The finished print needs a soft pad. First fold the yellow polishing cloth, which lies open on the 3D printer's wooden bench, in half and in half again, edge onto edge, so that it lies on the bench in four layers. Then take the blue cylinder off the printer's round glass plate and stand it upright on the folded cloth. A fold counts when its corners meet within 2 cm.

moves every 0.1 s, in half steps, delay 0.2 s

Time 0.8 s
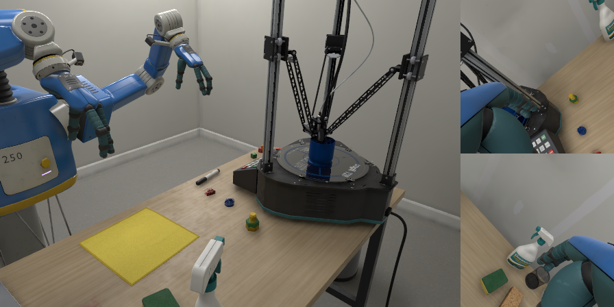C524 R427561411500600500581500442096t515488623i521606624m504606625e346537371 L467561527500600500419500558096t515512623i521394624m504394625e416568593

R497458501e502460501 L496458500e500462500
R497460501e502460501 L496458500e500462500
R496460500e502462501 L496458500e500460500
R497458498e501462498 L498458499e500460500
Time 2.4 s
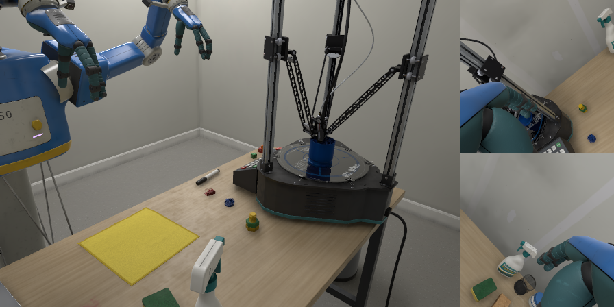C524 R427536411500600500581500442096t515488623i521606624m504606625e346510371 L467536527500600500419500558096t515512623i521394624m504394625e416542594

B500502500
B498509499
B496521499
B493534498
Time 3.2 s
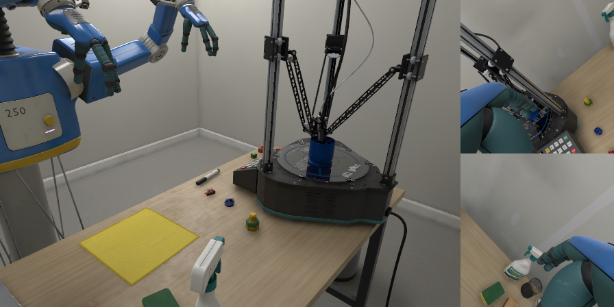C524 R434536426500600501581500441096t515488623i521606624m504606625e354510389 L474535542500600500419500559096t515512623i521394624m504394625e425543611

B488563496
B489560496
B489556497
B491547497
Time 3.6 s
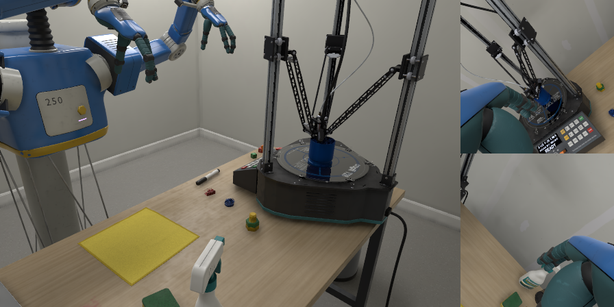C524 R446535452500600500580500440096t515488623i521606624m504606625e364510413 L488536567500600500420500560096t515512623i521394624m504394625e438542635

B493538498
B495527498
B497514499
hold
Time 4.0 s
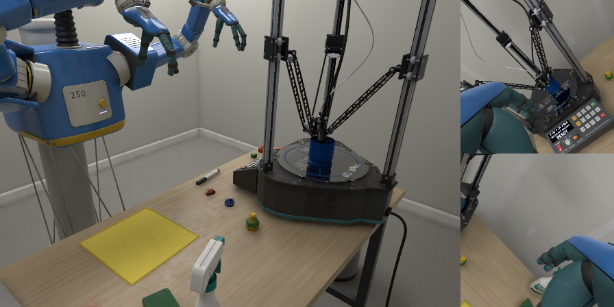C524 R453535468499600499580500440096t515488623i521606624m504606625e370510428 L496536583499600499420500560096t515512623i521394624m504394625e447542650

hold
hold
hold
hold
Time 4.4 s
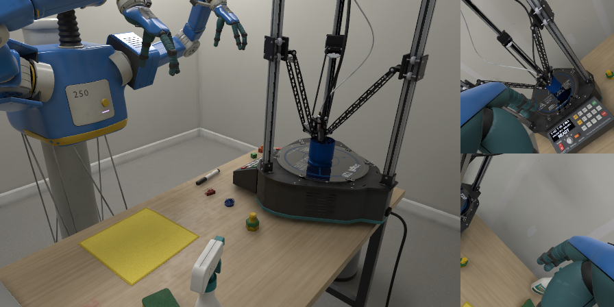C524 R452536466500600500580500440096t515488623i521606624m504606625e370510429 L495535581500600500420500561096t515512623i521394624m504394625e447541650

hold
hold
hold
hold
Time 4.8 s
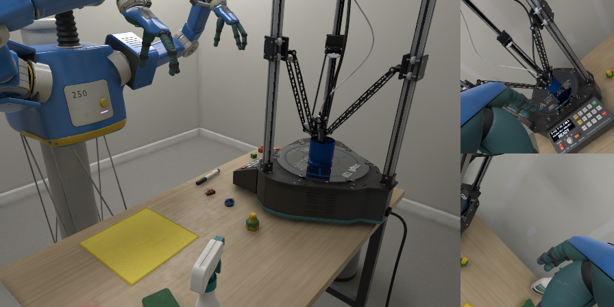C524 R453535468500600500580500440096t515488623i521606624m504606625e371510430 L496536582500600500420500560096t515512623i521394624m504394625e447542651

hold
R487524490t500511501i500489501m500488500 L500524496493500505500t500489501i500511501m500512500
R480552483 L507556495485500510500
R471578474t500512501i500487501m500488500 L515584495480500514500t500487501i500513501m500512500
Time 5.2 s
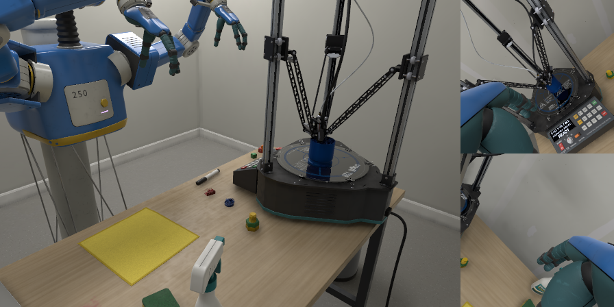C524 R452537466500600500580500440096t515490624i521603625m504604625e370511429 L496538582498600498420500560096t515510624i521397625m504396625e447543651

R467592469t500512500i500489500m500488500 L515600490477502516500t500488500i500511500m500512500
R464598467500502500500t500512500i500489500m500488500 L511608481476502518500t500488500i500511500m500512500
R462598466t500512500i500490500m500488500 L506608473477500516500t500488500i500510500m500512500e474554513
R462598466t500512500i500489500m500488500 L500604465480500514500t500488500i500511500m500512500e475540511
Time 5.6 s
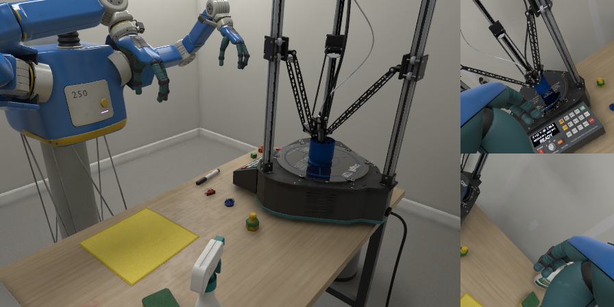C524 R446556460500600500579500439066t515506625i521587626m504587625e362520421 L499558579486597482421500561066t515494625i521413626m504413625e442557655

R464594467t500511500i500489500m500488500 L493598457484500512500t500489500i500511500m500512500
R467588469t500510500i500490500m500495500 L484592444488500509500t500490500i500510500m500505500
R469584470t500502500m500495500 L477586436491500504500t500498500m500505500
R471576474500502500500t500502500m500497500 L469574426t500498500m500503500
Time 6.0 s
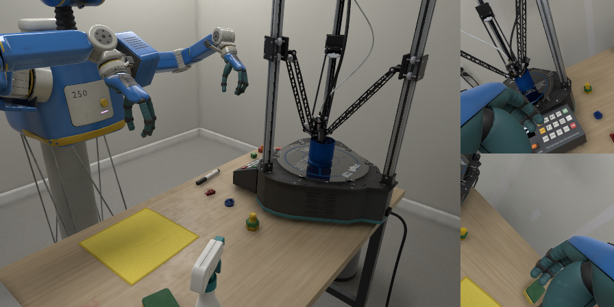C524 R439577454500600500579500439040t515519625i521574626m504574625e353529416 L498580569477593470421500561040t515481625i521426626m504426625e438564656

R474568478t500501499i500497499m500498499 L461566420501500498500t500499499i500503499m500502499e525474489
R477558480t501510498i500493498m500496499e475522492 L456556412505502496500t500490498i500507498m500504499
R479550481t500503500i500498500m500499500 L453546413506502494500t500497500i500502500m500501500e553438473
R485534486t500507499i500496499m500497500 L463528432506500494500t500493499i500504499m500503500
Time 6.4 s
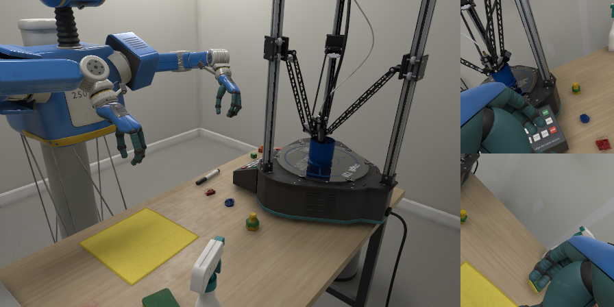C524 R434592449500600500579500438033t515522624i521569625m504571625e347536414 L491596552477593471421500562032t515477624i521431625m504429625e443560654

R491522492t499497501i500504501m500501501 L475516455505498496500t500503501i500496501m500499501
R493512496 L481510468503500495500
R492510498 L482508471503500495500
R492512498 L480510470504500498500e531444467
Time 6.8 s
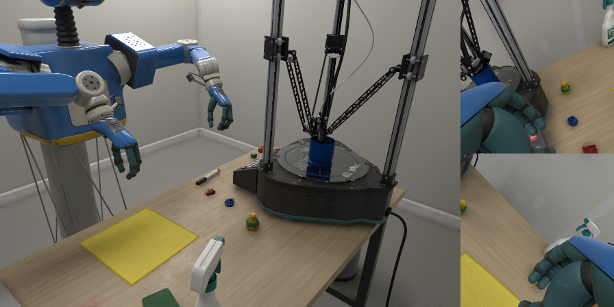C524 R432599447500600500579500438030t515525624i521569625m504570625e344538413 L485601541480595474421501562030t515475624i521431625m504430625e451549649

R494512494 L481510468504500498500t500501500e532466468
R492516493 L480512463505500496500
R491520492 L474516457505500496500
R490522494 L469520450505500496500
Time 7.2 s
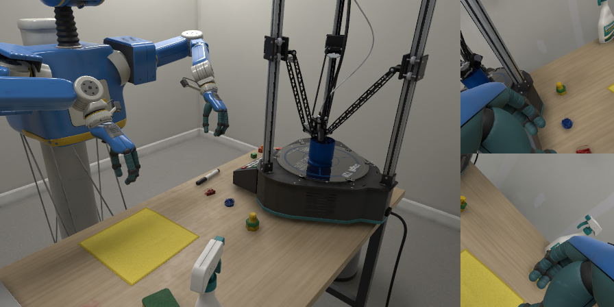C524 R431602445500600500579500438033t515523624i521571625m504571626e343540413 L482604534483596477421501562032t515477624i521429625m504429626e458545642

R488524493 L467522441507500495500
R485532489 L460528426509500492500
R483540485501502498500 L450534411510500490500
R484542484 L445536403512500491500
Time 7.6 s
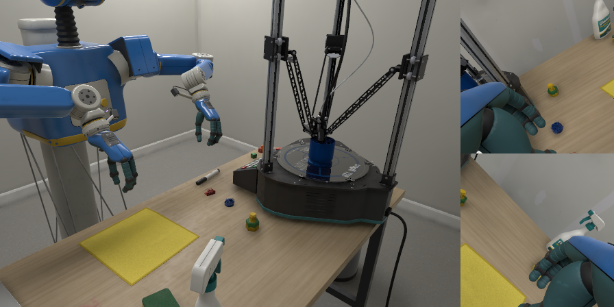C524 R429608444500600500579500438033t515523624i521571625m504571626e341543413 L475610521486597482421500562033t515477624i521429625m504429626e470569629

R484542484 L445536403512500491500
R483542485 L445536403512502491500
R480544486 L444538405512502491500
R481546484 L447542409510500490500e496538364
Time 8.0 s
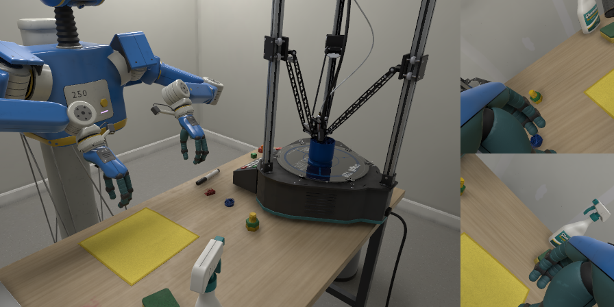C524 R426618440500600500578500438033t515523624i521571625m504571626e337547412 L464618501493599491422500562033t515477624i521429625m504429626e477588598

R481552484 L451548414509500492500e485530378
R479564481 L457562419508500493500e475532400
R475576479 L463574432505500496500e468534424
R474580480 L474578450e469532454
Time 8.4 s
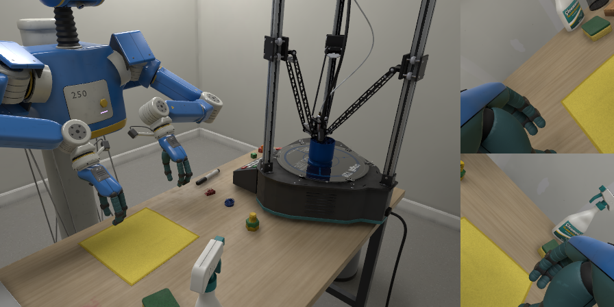C524 R422630436500600500578500438033t515523624i521571625m504571626e333552412 L454630482499600499422500562033t515477624i521429625m504429626e474596571

R480572483 L482572467500502500500
R485554489 L490556481
R490536494 L494538490
R495514497 L498516499
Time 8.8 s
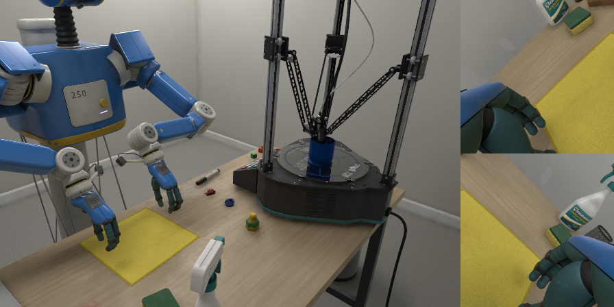C524 R417645432500600500578500438033t515523624i521571625m504571626e331560413 L450645473500600501422499563033t515477624i521429625m504429626e469602564

hold
hold
R501496503
hold
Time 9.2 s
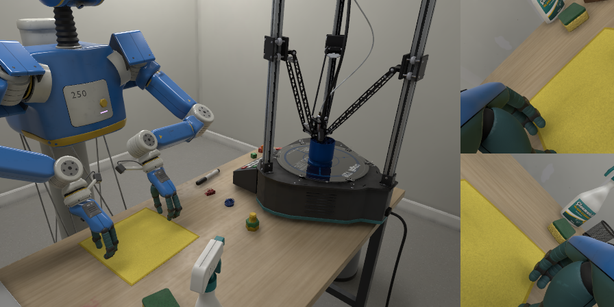C524 R417648432500600500578500438033t515523624i521571625m504571626e330561413 L449647473500600500422500563033t515477624i521429625m504429626e468603564

R501496503
R501494505 L500494504
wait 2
R499496502
hold
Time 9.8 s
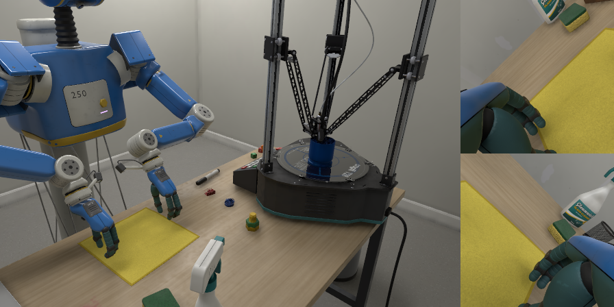C524 R417647432500600500578500438033t515523624i521571625m504571626e331561413 L449647473500600500422500563033t515477624i521429625m504429626e468603564

R499498502 L501498503
R501508503 L501508503
R501518503 L501520503
R501522503 L499524502
R500522504 L499522502
R498518503 L499516502
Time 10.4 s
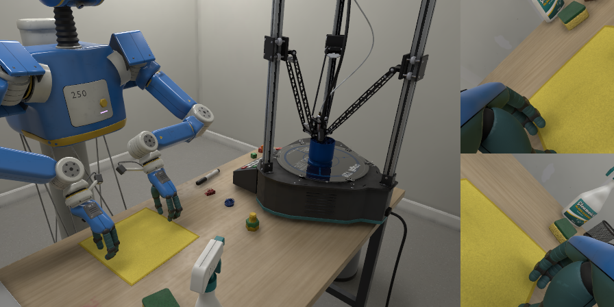C524 R417650432500600500578500438033t515523624i521571625m504571626e331563413 L450650473500600501422500563033t515477624i521429625m504429626e467604565

R499514502 L499514502
R501508503 L499510502
R501506503 L500508504
R499506502 L500506504
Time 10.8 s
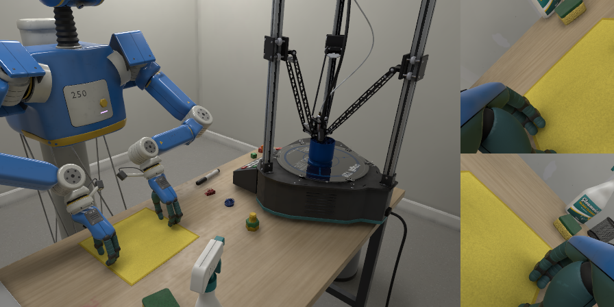C524 R417654432500600500578500438033t515523624i521571625m504571626e332566413 L450654473500600501422500563033t515477624i521429625m504429626e466605565

Rt501500500 L501506503500498500500
R499506502
L501506503
Rm500501500 Li500499500
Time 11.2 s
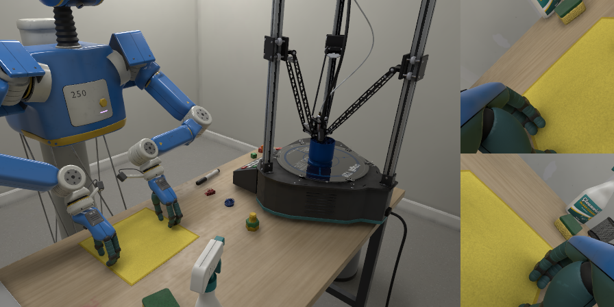C524 R417654432501600500578499438033t515523624i521571625m504571625e332566413 L450654473501600500422501562032t515477624i521430625m504429625e466606565

hold
Rt501504500i500495500m500495500 Lt500495500i500504500m500505500
Rm500495500
Rt501504500i500495500 Li500505500
Rt501504500i500495500m500495500 Lt500495500i500505500m500505500
R500504500t500504500i500495500m500495500 Lt500495500i500505500m500505500
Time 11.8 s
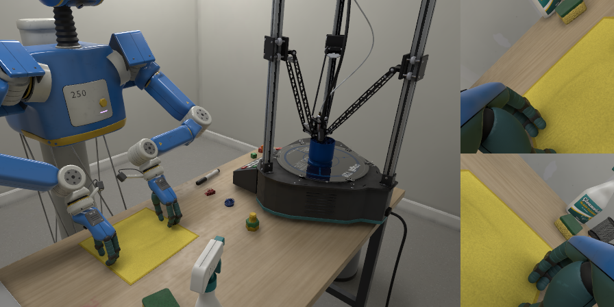C524 R417654432501600500578500438027t515525624i521566625m504567625e332566413 L449654473500600500422501562026t515475624i521433625m504434625e466606565

Rt500504500i500494500 Li500505500
Rt500505500i500494500m500495500 Lt501494500i500505500m500505500
R500506500t500505500i500494500m500495500 Lt501494500i500505500m500505500
Rt500505500i500494500 Lt501493500i500505500
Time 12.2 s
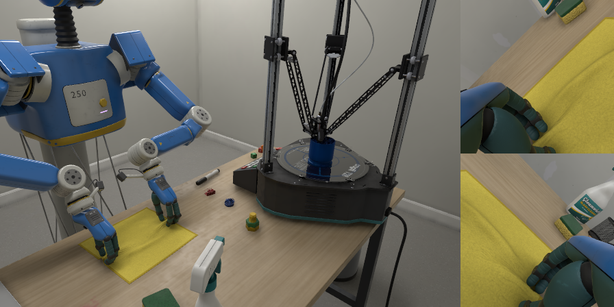C524 R417654432501600500578500438018t515528624i521560626m504561625e332566413 L449654473500600500422500562018t515472625i521439625m504439625e466606565

Rt501505500i500494500m500495500 Lt500493499i500505500m500505500
Rt501505500i500494500m500495500 L503506502t500492499i500505500m500505500
Rt501506500i500493499m500495500 Lt500492499i500506500m500505500
Rt500506500i500493498m500495500 Li500506500m500505500
